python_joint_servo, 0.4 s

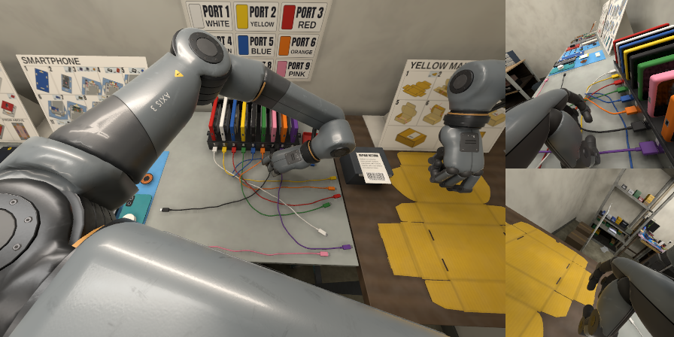R joints 107 68 -128 80 -59 99 5, 483 -348 165, 3 -8 -100, -98 -21 -1, 13, tips 17 26 108, 26 67 109, 6 44 75, -13 40 67. L joints 92 21 -106 74 -84 100 17, 471 52 49, 24 18 -95, 55 -84 -2, 10, tips 17 -28 107, 26 -65 109, 6 -44 75, -13 -40 66. Torso joints 636. Base. Head 18 58. Camera 116 21 577, 51 17 -84, 31 -95 0
right.servo_j([1.861, 1.191, -2.237, 1.389, -1.028, 1.729, 0.079])
right.gripper.move(0.013)
right.move_thumb(0.017, 0.026, 0.108)
right.move_index(0.026, 0.067, 0.109)
right.move_middle(0.006, 0.044, 0.075)
right.move_ring(-0.013, 0.040, 0.067)
left.servo_j([1.612, 0.359, -1.845, 1.290, -1.466, 1.753, 0.299])
left.gripper.move(0.010)
left.move_thumb(0.017, -0.028, 0.107)
left.move_index(0.026, -0.065, 0.109)
left.move_middle(0.006, -0.044, 0.075)
left.move_ring(-0.013, -0.040, 0.066)
torso.move(0.636)
base.move(0.000, 0.000, 0.000)
head.move(0.318, 1.005)

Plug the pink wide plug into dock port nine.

right.servo_j([1.862, 1.192, -2.237, 1.390, -1.028, 1.728, 0.079])
right.move_thumb(0.017, 0.026, 0.107)
left.servo_j([1.538, 0.629, -1.811, 1.624, -1.302, 1.712, 0.728])
left.move_index(0.025, -0.066, 0.109)
head.move(0.319, 1.005)
